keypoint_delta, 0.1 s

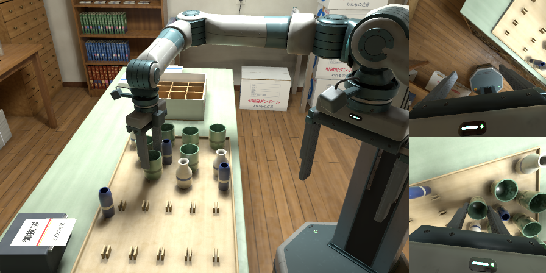R -153 563 782, 0 100 0, 42 0 91, 57. L 234 375 429, 0 100 0, -68 0 73, 128. Base. Camera 632, 0 53 85, 100 0 0

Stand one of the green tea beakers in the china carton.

R500495500503501508496501492 L500500500500499501500500501 B500500500
